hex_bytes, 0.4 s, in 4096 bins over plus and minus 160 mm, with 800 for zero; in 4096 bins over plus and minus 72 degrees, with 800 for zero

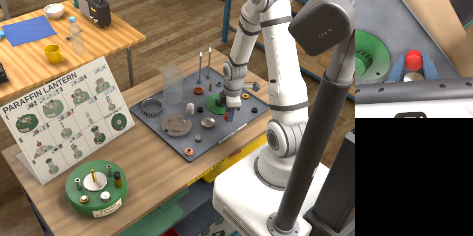R 202 1019 1075, 0 100 0, 9 0 -100, 31. Base. Camera 1074, 0 69 72, 100 0 0

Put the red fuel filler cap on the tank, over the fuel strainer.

61A9555FE802803726FFF800800800
